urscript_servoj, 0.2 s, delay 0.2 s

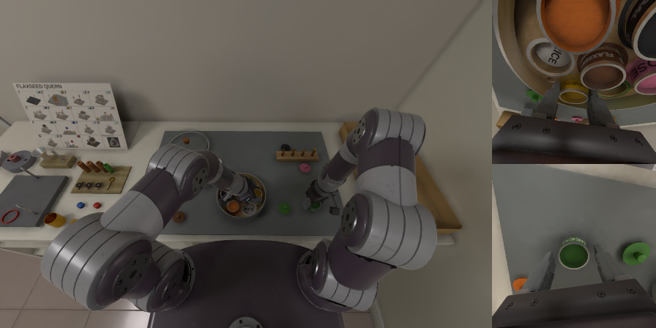R joints 17 16 51 102 0 11 -37, 341 -276 46, 0 0 -100, -33 94 0, 68. L joints -24 0 85 72 91 21 -131, 374 -39 52, 19 -47 -86, 93 37 0, 46. Torso joints 722. Base. Head 0 55. Camera 15 -1 788, 57 0 -82, 0 -100 0
servoj([0.3014, 0.2791, 0.8893, 1.7722, 0.0024, 0.1945, -0.6423]) # right
rq_move(70) # right
servoj([-0.4232, 0.0065, 1.4872, 1.2561, 1.5946, 0.3599, -2.2943]) # left
rq_move(129) # left
set_torso([0.722])
set_base([0.000, 0.000, 0.0000])
set_head([-0.0003, 0.9594])

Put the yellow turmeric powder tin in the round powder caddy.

servoj([0.2999, 0.2749, 0.8887, 1.7736, 0.0033, 0.1994, -0.6416]) # right
rq_move(178) # right
servoj([-0.4250, 0.0120, 1.4806, 1.2586, 1.5889, 0.3593, -2.2865]) # left
rq_move(102) # left
